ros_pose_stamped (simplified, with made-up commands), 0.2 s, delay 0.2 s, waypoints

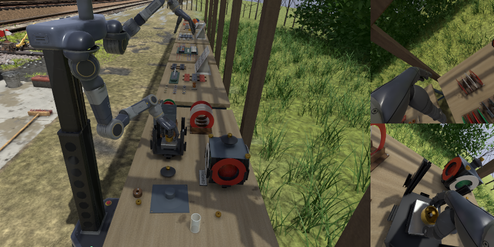R 394 63 102, -1 0 -100, 95 -30 -1, 56, tips 15 11 124, 24 82 126, 6 83 125, -10 40 66, -22 40 58. L 446 518 616, 0 0 -100, -100 0 0, 96, tips 15 12 123, 21 -106 124, 4 -106 125, -13 -107 122, -28 -104 102. Base. Camera 480 -1100 841, 0 87 -48, 100 2 5
right_pose: {position: {x: 0.3941, y: 0.0628, z: 0.1024}, orientation: {x: -0.806, y: -0.592, z: 0.002, w: 0.005}}
right_gripper: {position: 0.0562}
right_thumb: {thumb_x: 0.0147, thumb_y: 0.0111, thumb_z: 0.1242}
right_index: {index_x: 0.0238, index_y: 0.0822, index_z: 0.1256}
right_middle: {middle_x: 0.0058, middle_y: 0.0825, middle_z: 0.1254}
right_ring: {ring_x: -0.0097, ring_y: 0.0403, ring_z: 0.0655}
right_little: {little_x: -0.0220, little_y: 0.0397, little_z: 0.0584}
left_pose: {position: {x: 0.4465, y: 0.5183, z: 0.6164}, orientation: {x: 0.708, y: -0.707, z: 0.000, w: 0.002}}
left_gripper: {position: 0.0960}
left_thumb: {thumb_x: 0.0150, thumb_y: 0.0120, thumb_z: 0.1231}
left_index: {index_x: 0.0211, index_y: -0.1056, index_z: 0.1242}
left_middle: {middle_x: 0.0040, middle_y: -0.1062, middle_z: 0.1253}
left_ring: {ring_x: -0.0126, ring_y: -0.1069, ring_z: 0.1215}
left_little: {little_x: -0.0282, little_y: -0.1044, little_z: 0.1022}
base: {forward: 0.0000, left: 0.0000, turn_left: 0.000}

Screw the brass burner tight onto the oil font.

right_pose: {position: {x: 0.3942, y: 0.0617, z: 0.1027}, orientation: {x: -0.666, y: -0.746, z: 0.001, w: 0.001}}
right_gripper: {position: 0.0567}
right_thumb: {thumb_x: 0.0146, thumb_y: 0.0113, thumb_z: 0.1242}
right_index: {index_x: 0.0238, index_y: 0.0829, index_z: 0.1257}
right_middle: {middle_x: 0.0058, middle_y: 0.0827, middle_z: 0.1254}
right_ring: {ring_x: -0.0097, ring_y: 0.0403, ring_z: 0.0657}
right_little: {little_x: -0.0218, little_y: 0.0398, little_z: 0.0586}
left_pose: {position: {x: 0.4465, y: 0.5187, z: 0.6164}, orientation: {x: 0.708, y: -0.707, z: 0.000, w: 0.001}}
base: {forward: 0.0003, left: 0.0000, turn_left: 0.000}
